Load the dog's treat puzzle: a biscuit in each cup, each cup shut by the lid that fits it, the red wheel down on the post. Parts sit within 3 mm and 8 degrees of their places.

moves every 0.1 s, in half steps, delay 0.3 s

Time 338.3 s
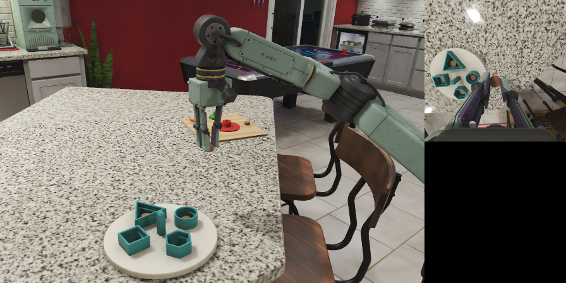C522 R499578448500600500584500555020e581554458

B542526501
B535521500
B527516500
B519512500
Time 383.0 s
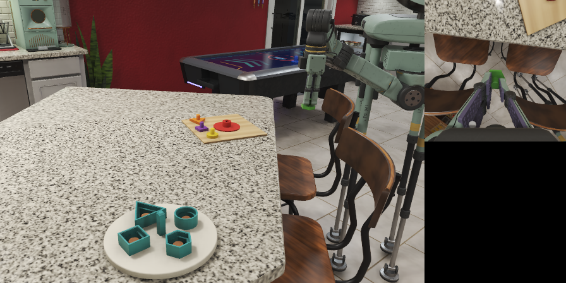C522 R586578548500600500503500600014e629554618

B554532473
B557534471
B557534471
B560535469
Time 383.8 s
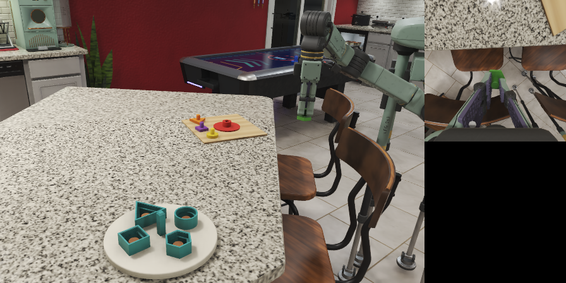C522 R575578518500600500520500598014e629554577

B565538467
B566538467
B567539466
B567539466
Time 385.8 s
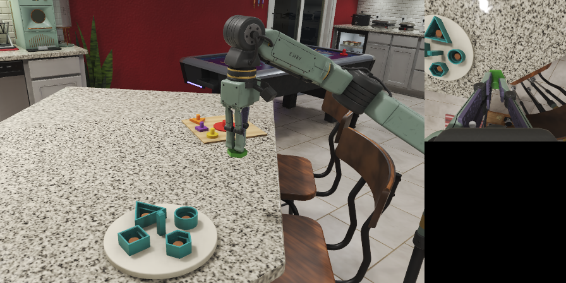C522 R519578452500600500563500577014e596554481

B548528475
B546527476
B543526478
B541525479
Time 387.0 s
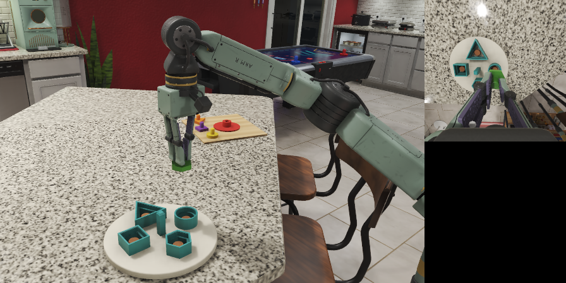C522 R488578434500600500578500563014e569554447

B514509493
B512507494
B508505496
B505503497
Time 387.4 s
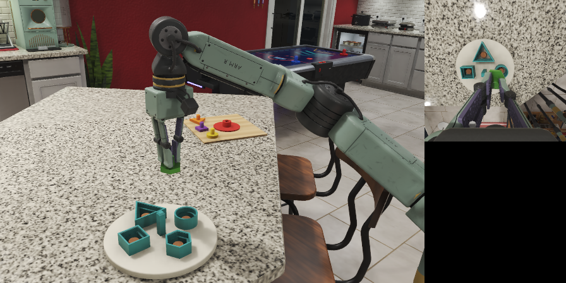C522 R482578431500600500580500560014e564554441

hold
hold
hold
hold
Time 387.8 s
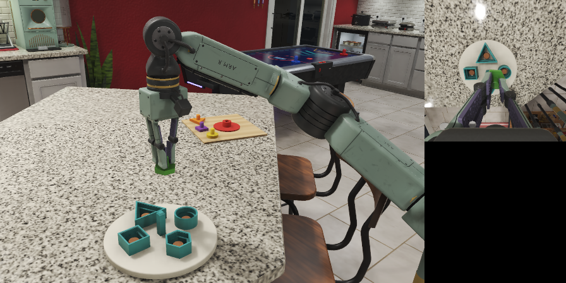C522 R480578430500600500580500560014e562554440

R501502497
R507510484
R513520467
R519534445500494500500
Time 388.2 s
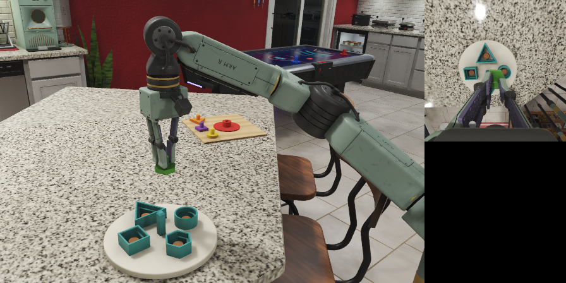C522 R481579430500600500580500560014e562554440

R525546428500490500500
R529556422500488500500
R526554430499490498500
R518546448497492499500
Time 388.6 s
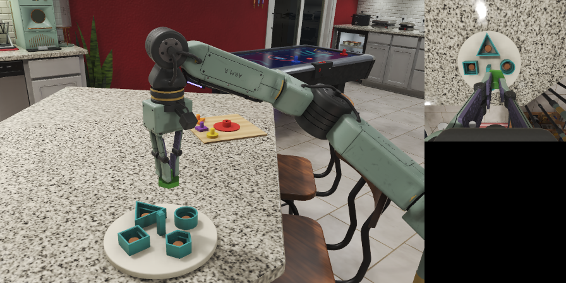C522 R485586419499600501578500563014e565557444

R512536470
R506520487
hold
hold
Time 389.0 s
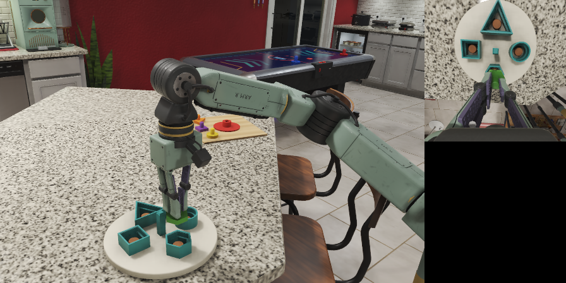C522 R489595408500600501574500567014e566561446

hold
R500500500
hold
R499500503
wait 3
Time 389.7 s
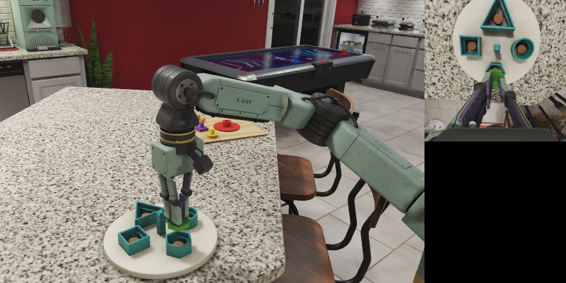C522 R489597407500600500574500567014e566562447

R500502500
R500508500
R500510500
R500510500
R502510499
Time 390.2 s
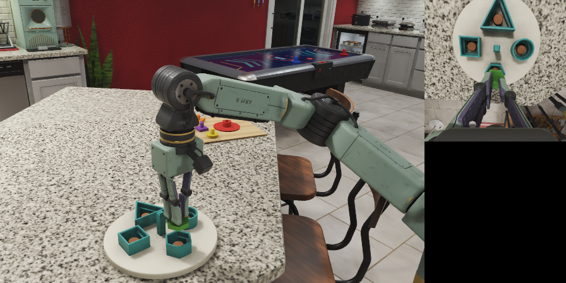C522 R489597407500600500574500567014e566562447

R502510499
R500510500
R500510500
R500512500
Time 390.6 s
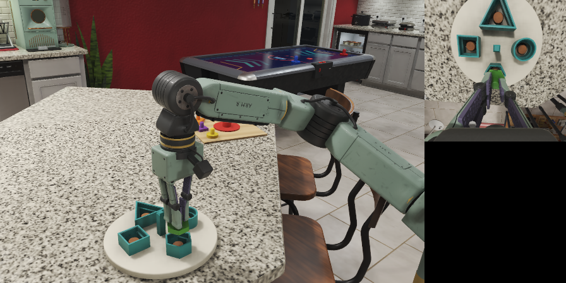C522 R489599407500600500574500567014e566563448

R500510500
R500510500
R500510500
R500510500
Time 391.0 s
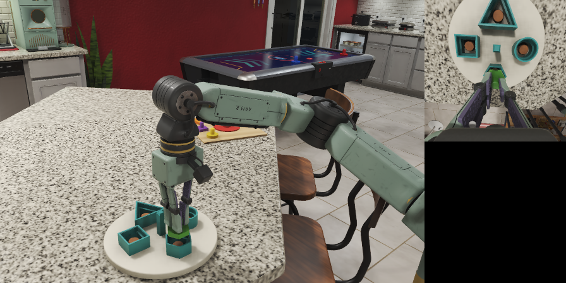C522 R489602407500600500574500567014e566564448

R500510500
R500510500
R500510500
R500510500
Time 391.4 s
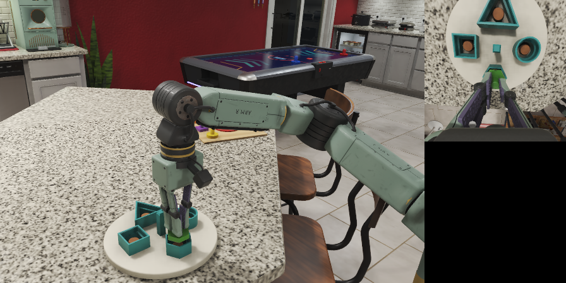C522 R489604407500600500574500567014e566565449

R500510500
R500510500
R500510500
R500508500
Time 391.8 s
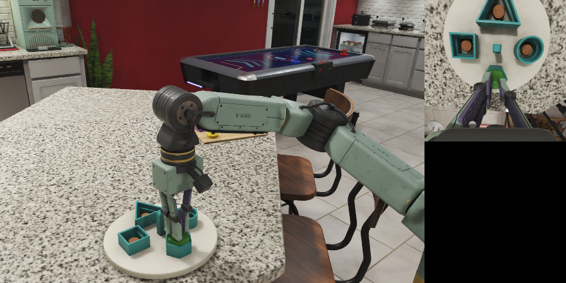C522 R489607407500600500574500567014e566567449

hold
hold
R500502500500500500514
hold
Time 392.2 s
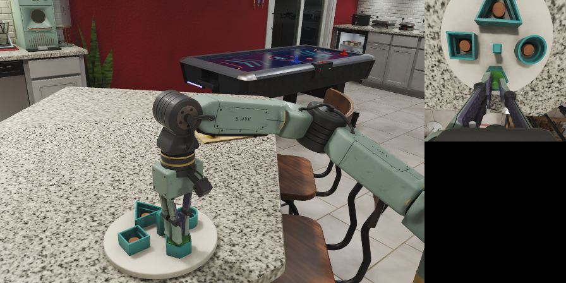C522 R489608407500600500574500567014e566568450

hold
hold
hold
hold
hold
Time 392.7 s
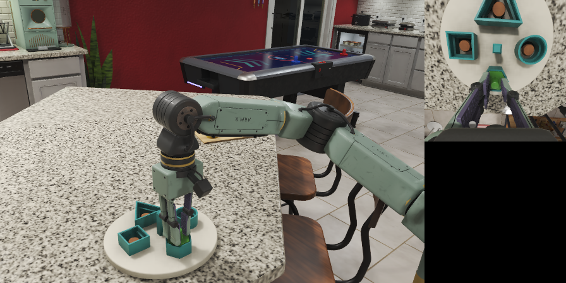C522 R489608407500600500574500567028e566568450

hold
R500482500
R500462500
R500440500500504500500
R498424501500510500506
R497414510502512499500
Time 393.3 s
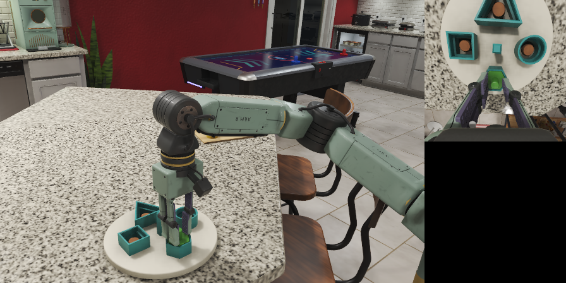C522 R489607407500600500574500567028e566567449

R492412523502512499500
R483428545500512500500
R474446566500512500500
R472470576500512500500
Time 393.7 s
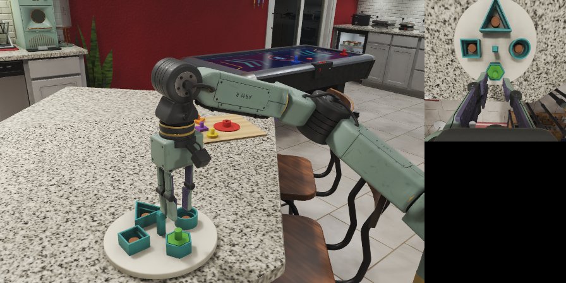C522 R489589409500600500579500562034e566557444

R473486573500510500500
R480498557502506499500
R486502542
R492502523
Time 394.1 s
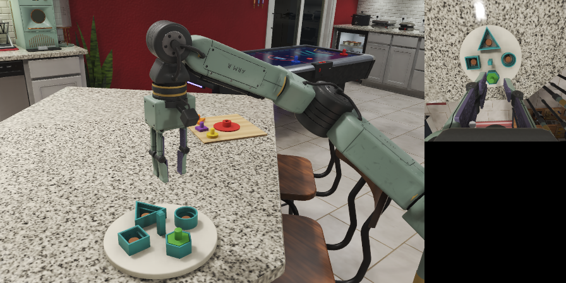C522 R484579421500600500583500555034e564554441

R496502506501500502500
hold
R500500500
hold
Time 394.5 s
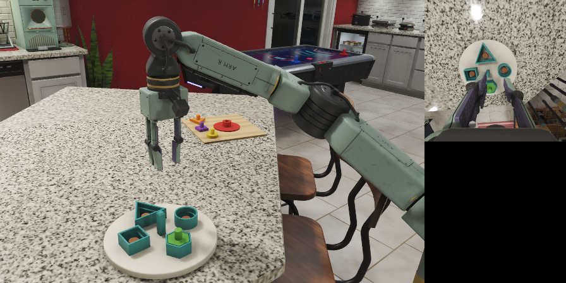C522 R481578430501600500585500553034e562555440

B498499501
B496497502
B492495504
B489493505
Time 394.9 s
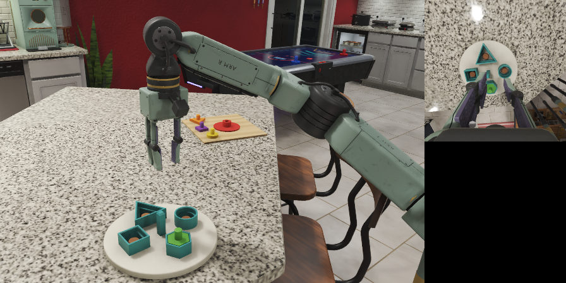C522 R481579430500600500585500553034e562555440

B486492507
B483490508
B480488510
B477486511
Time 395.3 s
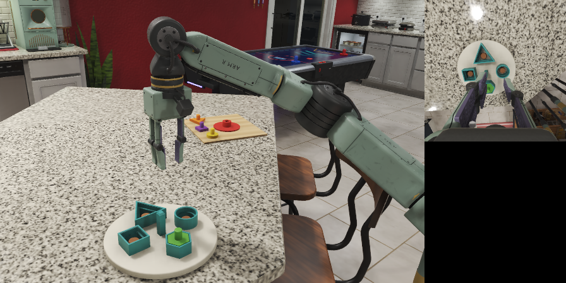C522 R483579431500600500584500554034e565555442

B474484513
B472482514
B469480516
B466479517
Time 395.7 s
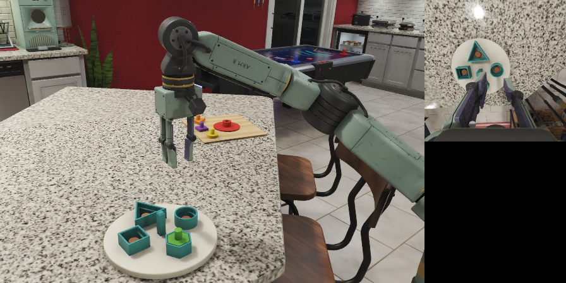C522 R490579434500600500582500557034e571555448

B462476519
B461475519
B459474520
B456472522
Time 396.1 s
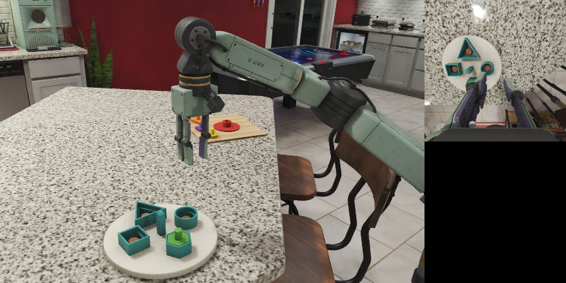C522 R498579439500600500579500561034e579555457

R503498501 B454471523
B451469525
B450468526
B448467526
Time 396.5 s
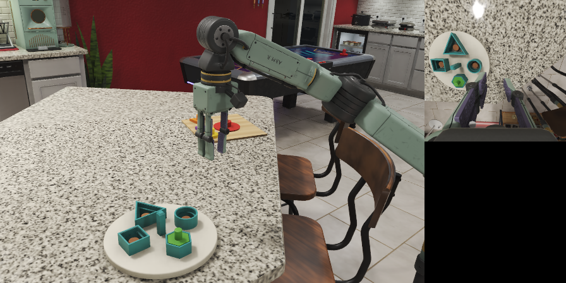C522 R510579445500600500575500566034e588555468

B447466526
B444464528
B442463529
B441462530
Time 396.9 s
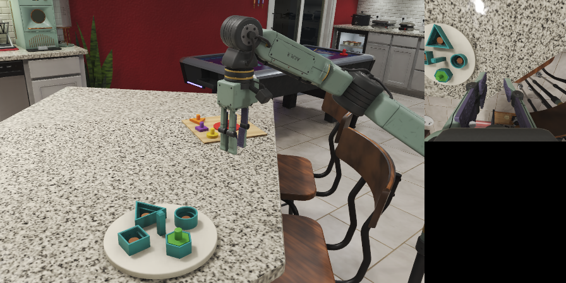C522 R522579454500600500570500572034e599555483

B440461530
B440461530
B440461531
B437460532
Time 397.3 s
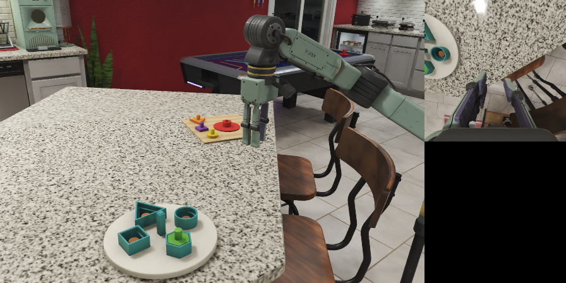C522 R534578463500600500564500577034e607555497

B436459532
B437459532
B437459532
B435458533
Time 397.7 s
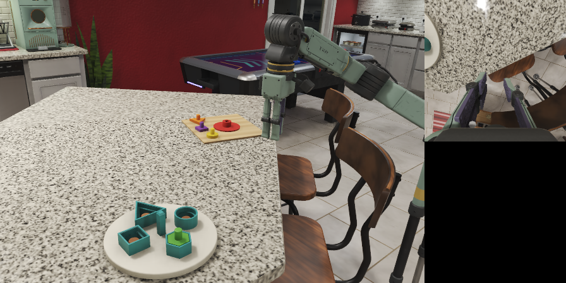C522 R549578478500600500555500583034e619555521

B435459532
B434458533
B437459532
B436458532
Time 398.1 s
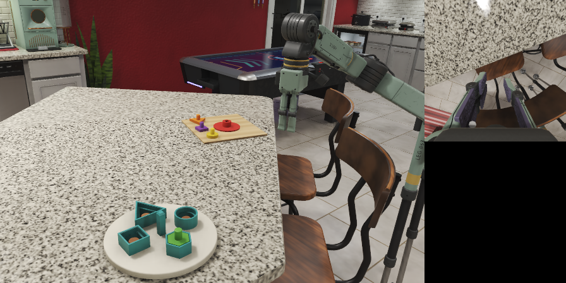C522 R560579491500600500548500588034e625555537

B437459532
B438460531
B438460531
B439461531
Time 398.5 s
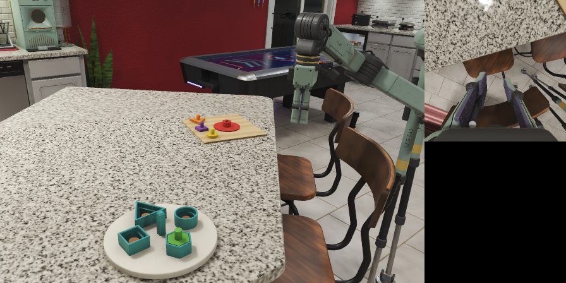C522 R572578509500600500538500593034e632555564

B440461531
B441462529
B442463529
B444465528
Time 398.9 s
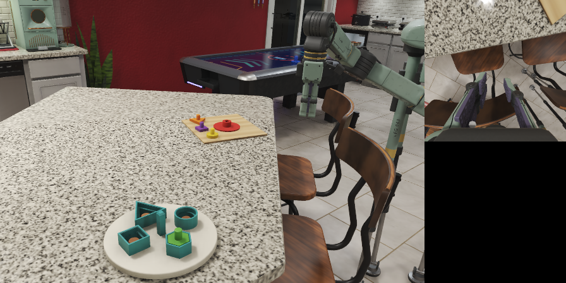C522 R581578524500600500529500596034e635555585

B445465528
B448467526
B449467525
B452469524
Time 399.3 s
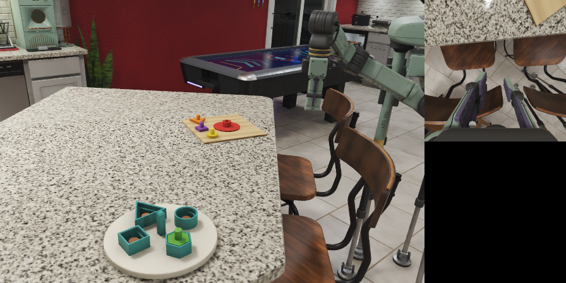C522 R587578540500600500521500598034e637555605

B455471523
B456472522
B459474520
B460475520
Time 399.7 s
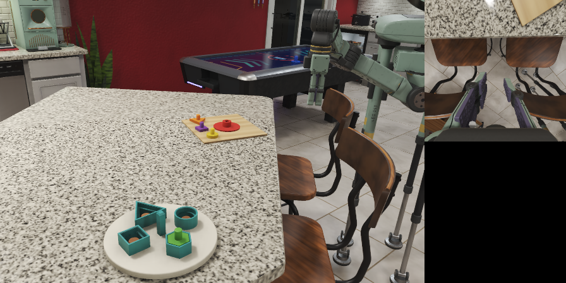C522 R591579552500600500514500599034e636555619

B464477519
B465479518
B468480516
B471482514
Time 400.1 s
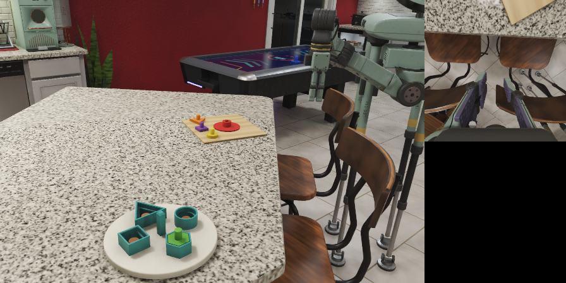C522 R594578564500600500508500600034e635555633

B474484513
B477486511
B480488510
B483489508
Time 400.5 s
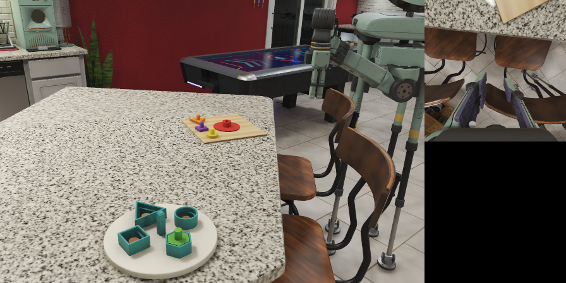C522 R596579572500600500504500600034e634555644

B486491507
B490494505
B492496504
B495497502
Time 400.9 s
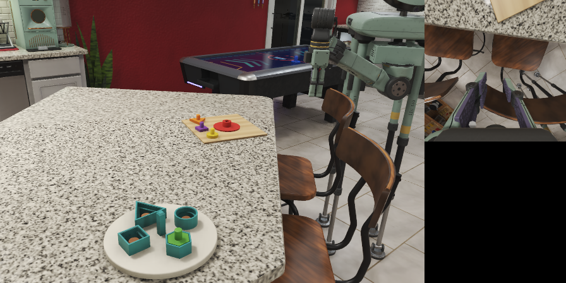C522 R597578578500600500501500600034e633555653

hold
hold
hold
hold
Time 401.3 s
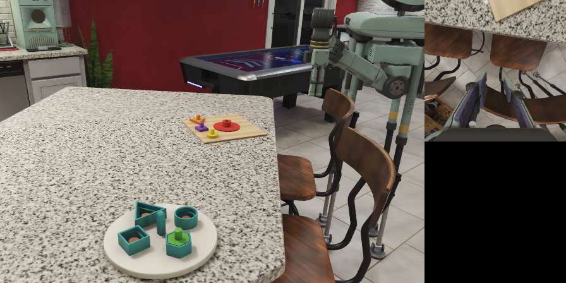C522 R598578580500600500500500600034e632555655

hold
hold
hold
hold
B500497498
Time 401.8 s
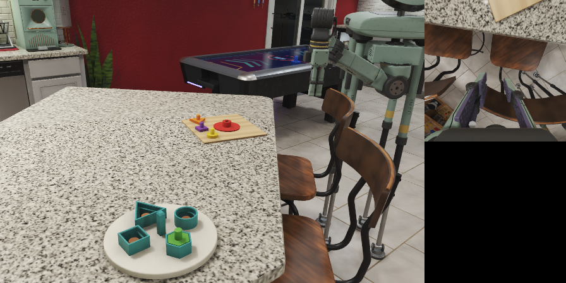C522 R598579580500600500500500600034e632555655

B500492496
B499486494
B499481492
B499477489
B499473487
B498469486
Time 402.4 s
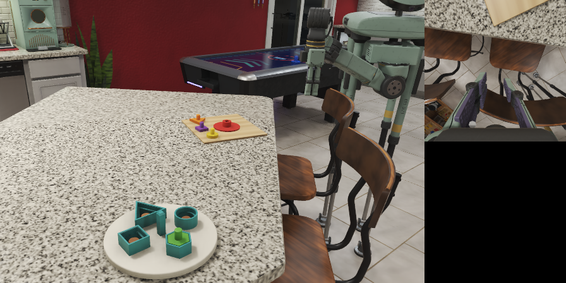C522 R592579583500600500501500600034e626555657

B498465484
B497462483
B497460481
B497459481
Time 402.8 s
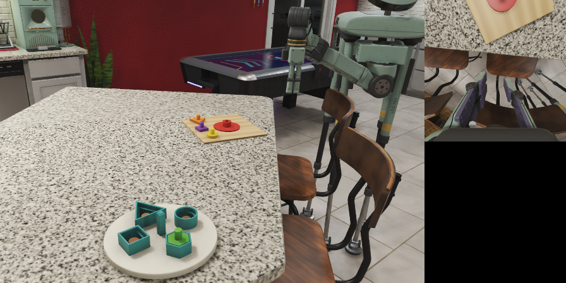C522 R577579590500600500505500600034e615555663

B498458481
B498457480
B497457480
B497459481
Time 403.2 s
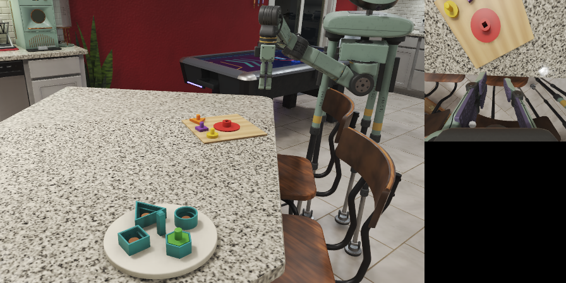C522 R550579605500600500511500599034e590555676

B497459481
B498461481
B498464483
B498468485
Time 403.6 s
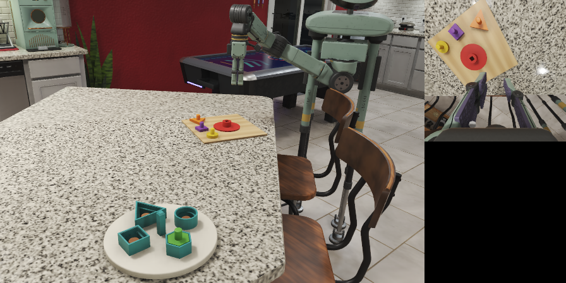C522 R526578620500600500517500599034e570555689

B498470487
B499475488
B499479490
B499483492
